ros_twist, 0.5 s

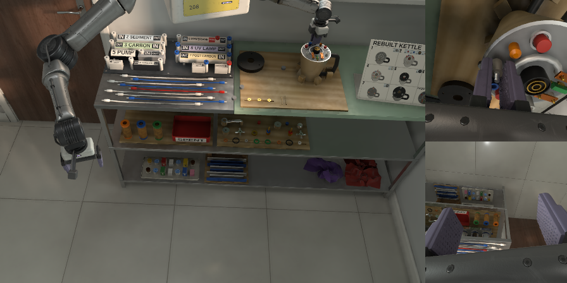R 490 -539 365, 0 0 -100, 0 -100 0, 94. L -101 603 200, 0 0 -100, 100 -4 0, 13. Base. Camera 1278 -337 1456, -57 17 -80, 26 97 2

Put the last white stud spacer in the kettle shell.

right_twist: {linear: {x: 0.000, y: 0.000, z: 0.000}, angular: {x: 0.00, y: 0.00, z: 0.00}}
right_gripper: {position: 0.094}
left_twist: {linear: {x: 0.001, y: 0.000, z: -0.003}, angular: {x: 0.00, y: 0.00, z: 0.00}}
left_gripper: {position: 0.028}
cmd_vel: {linear: {x: 0.000, y: 0.000}, angular: {z: 0.000}}
